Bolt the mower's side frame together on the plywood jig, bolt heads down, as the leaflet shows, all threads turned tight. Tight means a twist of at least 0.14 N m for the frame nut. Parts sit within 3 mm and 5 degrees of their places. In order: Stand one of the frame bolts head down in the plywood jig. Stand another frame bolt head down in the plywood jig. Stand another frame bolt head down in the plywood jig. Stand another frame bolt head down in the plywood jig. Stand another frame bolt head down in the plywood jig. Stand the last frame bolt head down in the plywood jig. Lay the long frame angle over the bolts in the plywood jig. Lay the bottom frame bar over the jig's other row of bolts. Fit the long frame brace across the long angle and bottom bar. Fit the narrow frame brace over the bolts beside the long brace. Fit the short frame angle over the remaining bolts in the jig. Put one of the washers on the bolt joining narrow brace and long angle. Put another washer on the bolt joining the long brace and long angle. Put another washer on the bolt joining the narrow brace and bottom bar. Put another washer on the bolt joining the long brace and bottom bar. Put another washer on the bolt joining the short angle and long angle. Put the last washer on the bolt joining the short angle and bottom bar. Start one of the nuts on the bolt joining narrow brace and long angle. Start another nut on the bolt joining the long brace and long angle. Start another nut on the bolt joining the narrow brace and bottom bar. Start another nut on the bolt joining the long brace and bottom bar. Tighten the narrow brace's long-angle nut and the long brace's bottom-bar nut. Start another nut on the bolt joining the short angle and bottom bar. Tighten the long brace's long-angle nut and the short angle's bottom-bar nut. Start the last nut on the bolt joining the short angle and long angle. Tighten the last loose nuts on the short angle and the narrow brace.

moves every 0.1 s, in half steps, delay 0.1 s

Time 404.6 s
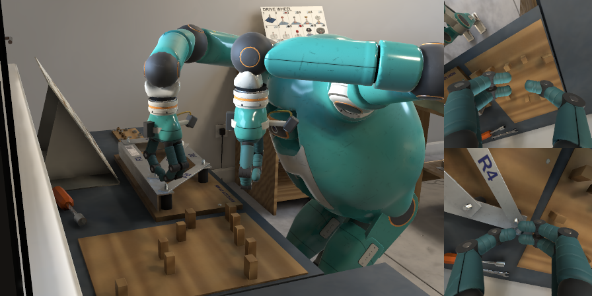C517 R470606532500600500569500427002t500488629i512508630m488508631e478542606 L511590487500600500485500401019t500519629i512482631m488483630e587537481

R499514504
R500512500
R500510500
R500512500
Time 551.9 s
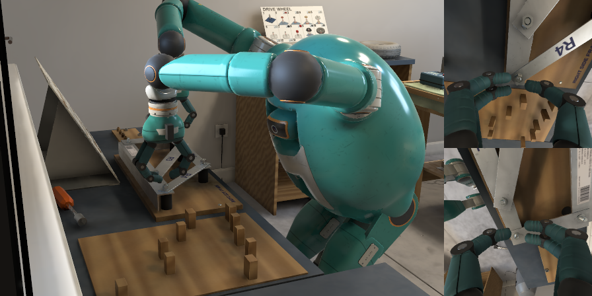C517 R465604626500600499402500480019t500481629i512517631m488518631e464526696 L469607535500600500587500550020t500519629i512482630m488483631e531542492

R441500599502414501500 L495494510500418500500e492490509
R444506594501414502500 L495494510500418500500
R444518592502414499500 L495496512500418500500
R442530594502412499500 L495496512502414499500
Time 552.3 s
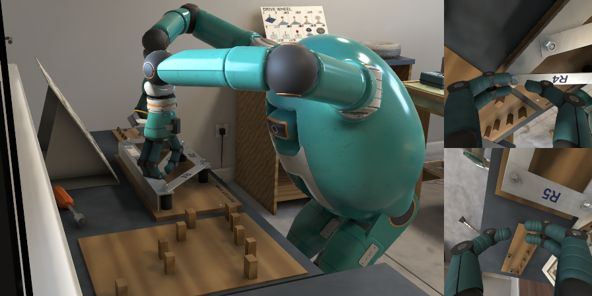C517 R452605647500600499433500426019t500481629i512517631m488518631e472536717 L468605537500600500541500591020t500519629i512482630m488483631e529539494

R444540592500410500500 L495496512502414499500
R446546587501410502500 L495498512500412500500e491488511
R450548579501416502500 L494498514499412498500e491482513
R459542566502430501500 L494500514499410498500
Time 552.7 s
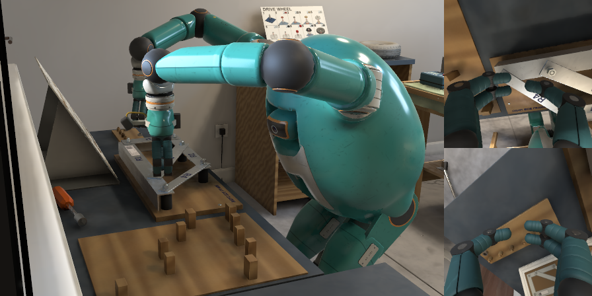C517 R439614667500600500493500400019t500481629i512517631m488518631e481540727 L467605540500600500477500597020t500519629i512482630m488483631e528538495

R472528546502452501500 L494500514500410500500
R483516526500472500500 L496500514500410500500
R493506510500488500500 L494500514500410500500
L494500514500410500500e490484515
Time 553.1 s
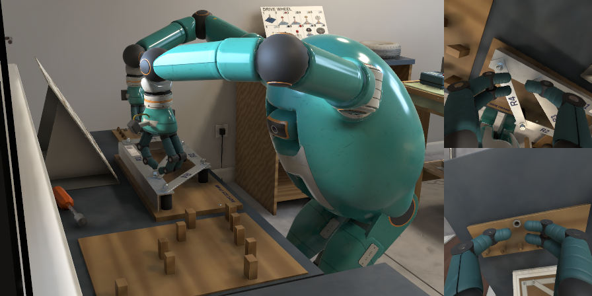C517 R434620676501600500523500403019t500481629i512517631m488518631e483541729 L466605543500600500426500567020t500519629i512482630m488483631e526535498

L494500514499410498500e492482515
L494500514501410498500e493486512
L494500514500410500500
L494502514500410500500
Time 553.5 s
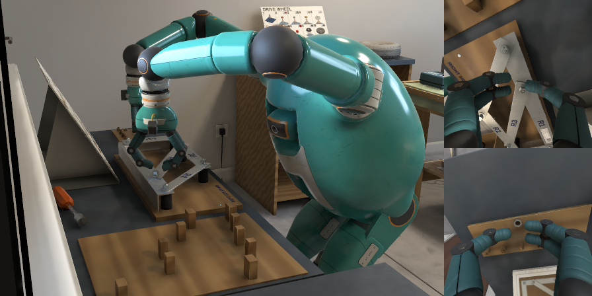C517 R434620676500600500525500403019t500481629i512517631m488518631e483541729 L464605546500600500400500497020t500519629i512482630m488483631e524532501

L492504517500410500500
L492506517499408498500
L494504514499408498500e491486517
L495504512500410500500e494482516
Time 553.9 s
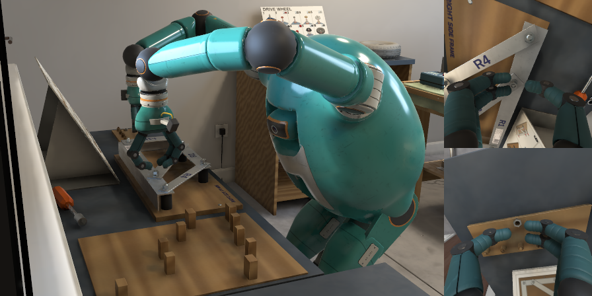C517 R434620676500600500525500403019t500481629i512517631m488518631e483542729 L463606549500600500419500441020t500519629i512482630m488483631e521531504

L497504509500410500500
L497504509502410499500
L497506511502410499500
L495506512499414498500
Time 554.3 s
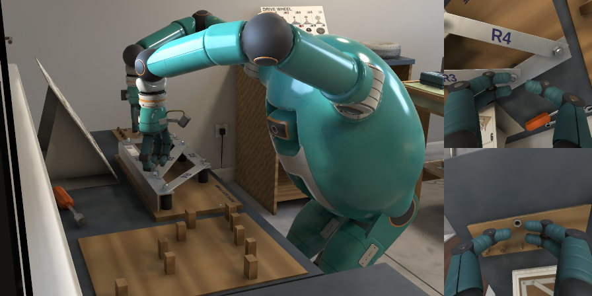C517 R434620676500600500525500403019t500481629i512517631m488518631e483542729 L462607552500600500483500401020t500519629i512482630m488483631e520528507

L495504510499424498500
L496504507500440500500
L499502504500458500500e499486511
L501502504500478500500
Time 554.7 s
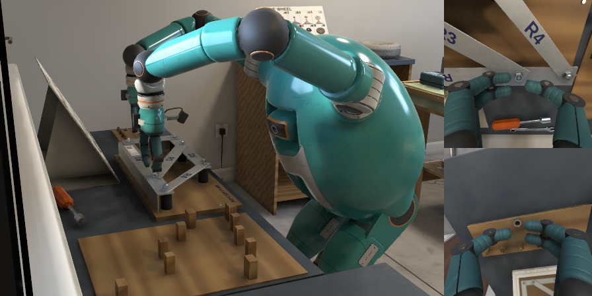C517 R434620676500600500525500403019t500481629i512517631m488518631e483542729 L461608554500600500534500406020t500519629i512482630m488483631e518526510

L499500502500492500500
hold
hold
hold
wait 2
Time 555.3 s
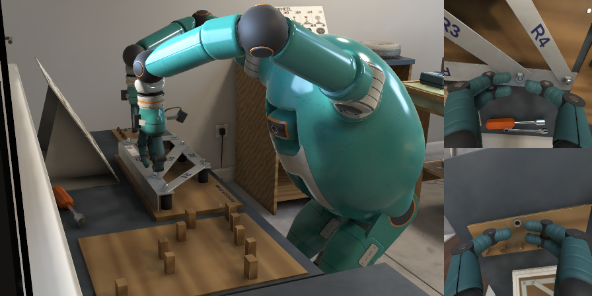C517 R434620676500600500525500403019t500481629i512517631m488518631e483541729 L461608554500600500540500408020t500519629i512482630m488483631e518524511

hold
R501510502
R502520501500498500500
R502522501
R500518500t500504500i500496500m500495500
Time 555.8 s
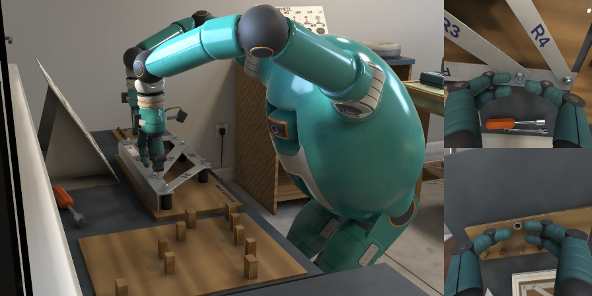C517 R434623676500600500525500403019t500481629i512517631m488518631e483542729 L461608554500600500540500408020t500519629i512482630m488483631e518524511

R500510500t500505500i500495500
R500504500500502500500t500505500i500495500m500495500
R501502502t500504500i500495500m500495500
R501502502500500500500t500503500i500495500m500495500
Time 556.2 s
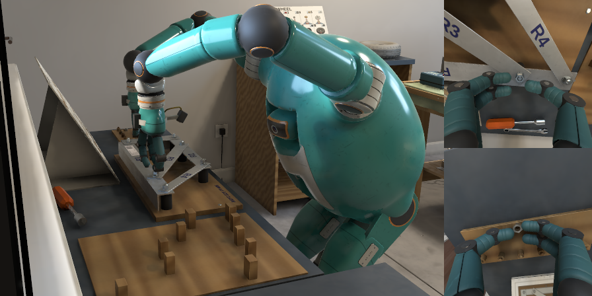C517 R434624676500600500525500403010t500486629i512513630m488513630e482542728 L461608554500600500540500408020t500519629i512482630m488483631e518524511

Rt500498500i500500501m500495500
Ri500501500m500495500
Rm500495500
Rt500501500i500499500m500500499
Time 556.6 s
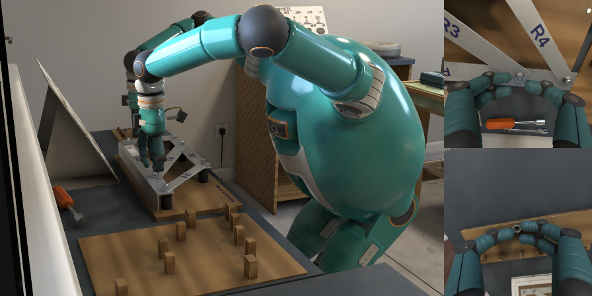C517 R434624676500600500525500403007t500485629i512512631m488508631e482542729 L461608554500600500540500408020t500519629i512482630m488483631e518524511

Rt500504499i500497499m500500499
Ri500496499m500500499
hold
Rt500503499
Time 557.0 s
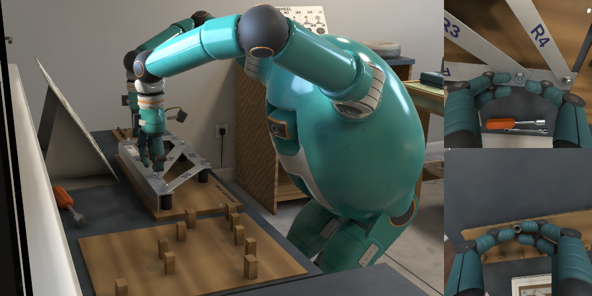C517 R434624676500600500525500403005t500487629i512511630m488506629e482542729 L461608554500600500540500408020t500519629i512482630m488483631e518524511

R500500500
R500492500i500496499m500499500
R500484500500498500500
R503474495500490500500
R507466490500478500500
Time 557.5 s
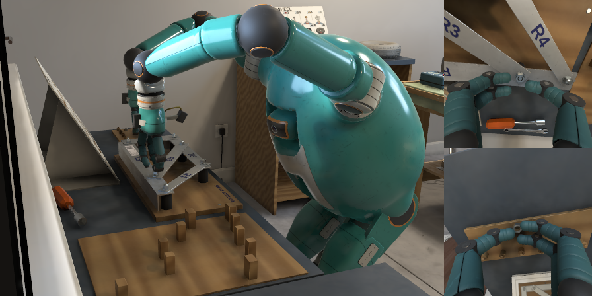C517 R434622676500600500526500404005t500487629i512511631m488506629e483542729 L461608554500600500540500408020t500519629i512482630m488483631e518524511

R515460481500454500500
R521456473500434500500
R525450465500420500500
R529450462500414500500
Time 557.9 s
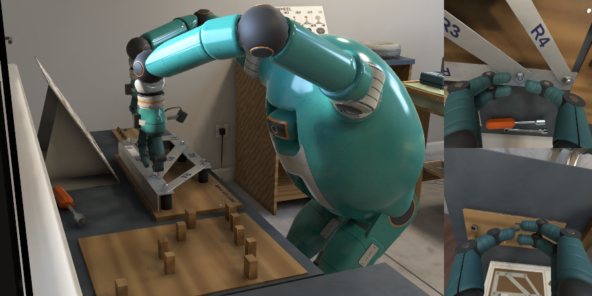C517 R438613671500600500561500421004t500487629i512511631m488505629e484541729 L461608554500600500540500408020t500519629i512482630m488483631e518524511

R530456460500412500500
R533464457500412500500
R539476449502410499500e482488482
R544486443502410499500e476486476
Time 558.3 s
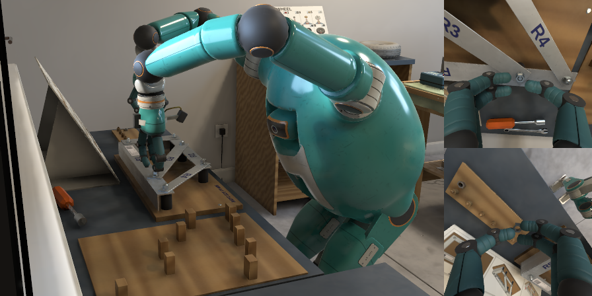C517 R445604662499600500597501477004t500487629i512511631m488505629e483539728 L461608554500600500540500408020t500519629i512482630m488483631e518524511

R543494441499410498500e473488472
R545500441499410498500e470492469
R546502438500412500500e466492464
R548504436500412500500e462492457
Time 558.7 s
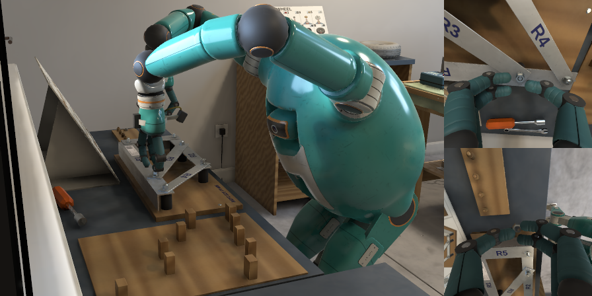C517 R455603649500600500590500543004t500487629i512511631m488505629e477537722 L461608554500600500540500408020t500519629i512482630m488483631e518524511

R546506436500410500500e461492453
R542510444500412500500t500503499i500495498m500499500e465492452
R536510452499422498500
R532510459499432498500
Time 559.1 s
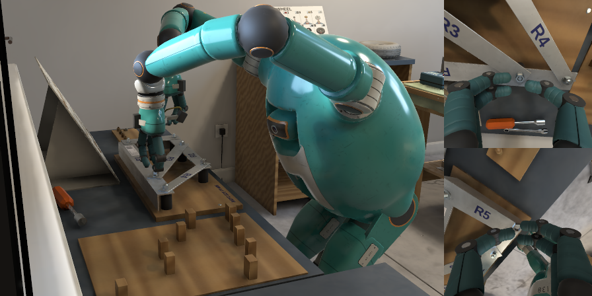C517 R464604638499600500550500586004t500487630i512511631m488505629e469535712 L461608554500600500540500408020t500519629i512482630m488483631e518524511

R524508470500448500500
R515504481500468500500
R505502490498486499500
hold
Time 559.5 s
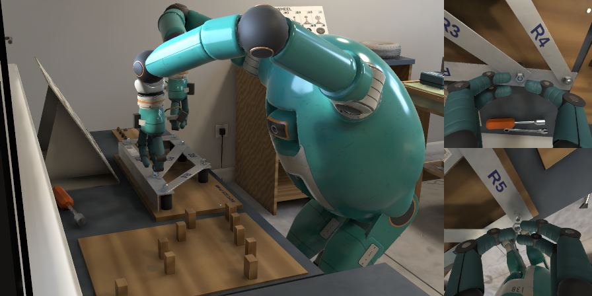C517 R470605630500600500512500599004t500487630i512511631m488505629e464535704 L461608554500600500540500408020t500519629i512482630m488483631e518524511

R500500500500500500500
hold
hold
hold
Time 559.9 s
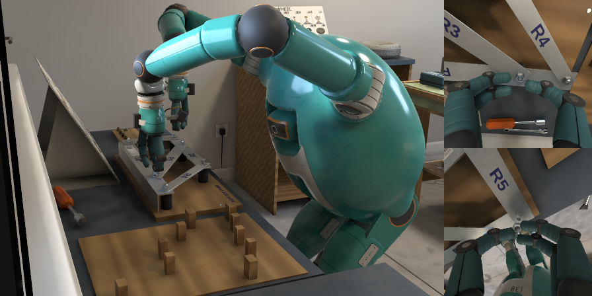C517 R470606630500600500511500599004t500487630i512511631m488505629e464535704 L461608554500600500540500408020t500519629i512482630m488483631e518524511

hold
R495508504
R490516507
R491516505
R496512501
R500512500
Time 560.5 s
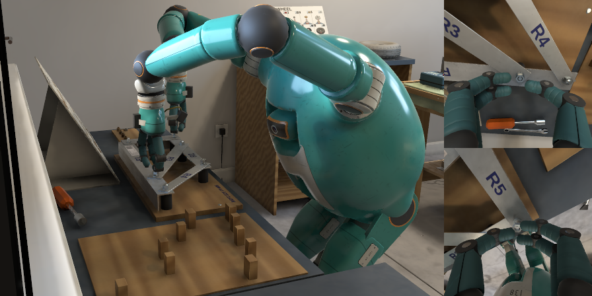C517 R468608631500600500511500599004t500487630i512511631m488505629e464536705 L461608554500600500540500408020t500519629i512482630m488483631e518524511

R500512500
hold
R500502500
hold
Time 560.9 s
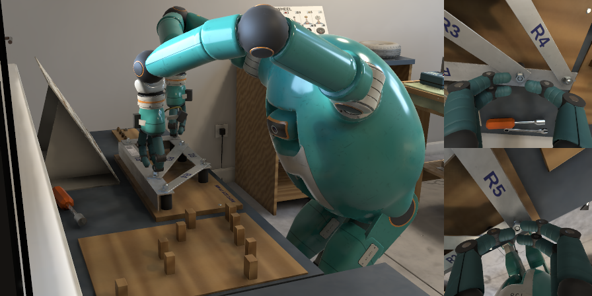C517 R468610631500600500511500599004t500487630i512511631m488505629e463537705 L461608554500600500540500408020t500519629i512482630m488483631e518524511

hold
hold
R499502498500546500500t500505497i500493496m500499499e500492494
R498502494500592500500t500506497m500498499
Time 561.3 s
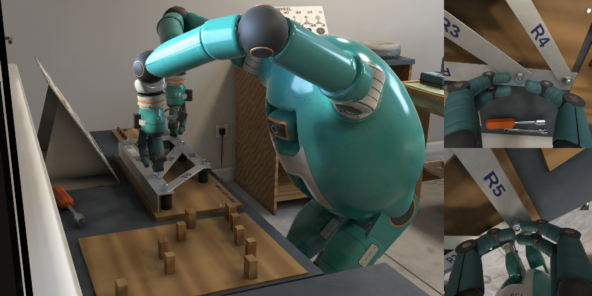C517 R468610631500600500515500599004t500487630i512511631m488505629e463537705 L461608554500600500540500408020t500519629i512482630m488483631e518524511

R498502494500608500500
R498500494498610501500e498496494
R496500495498610501500i500492496
R496502495500610500500e498492494
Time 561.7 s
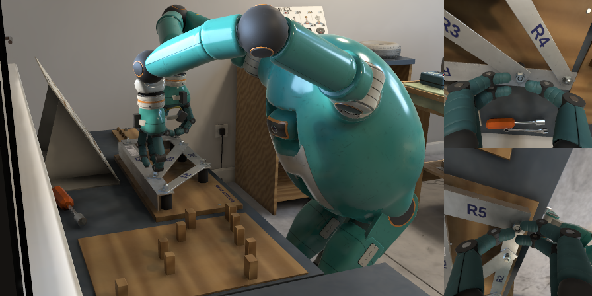C517 R468610630500600500582500557003t500487630i512511631m488503628e463536703 L461608554500600500540500408020t500519629i512482630m488483631e518524511

R495502497500610500500
R495500497500608500500
R494500500498608501500e502494499
R494502500498610501500
